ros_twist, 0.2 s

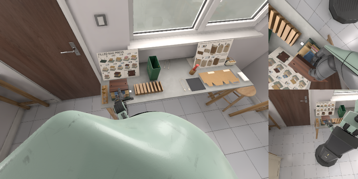R 375 397 883, 65 76 -9, -7 -7 -100, 8, tips 19 42 148, 30 70 150, 8 69 149, -13 51 68. Base. Head 34 60. Camera 85 38 1661, 42 28 -86, 56 -83 0

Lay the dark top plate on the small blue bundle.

twist: {linear: {x: -0.002, y: -0.006, z: -0.029}, angular: {x: 0.00, y: 0.00, z: 0.00}}
gripper: {position: 0.000}
thumb: {thumb_x: 0.000, thumb_y: 0.000, thumb_z: 0.000}
index: {index_x: 0.000, index_y: 0.000, index_z: 0.000}
middle: {middle_x: 0.000, middle_y: 0.000, middle_z: 0.000}
ring: {ring_x: 0.000, ring_y: 0.000, ring_z: 0.000}
cmd_vel: {linear: {x: 0.000, y: 0.000}, angular: {z: 0.00}}
head: {pan: 0.00, tilt: 0.00}
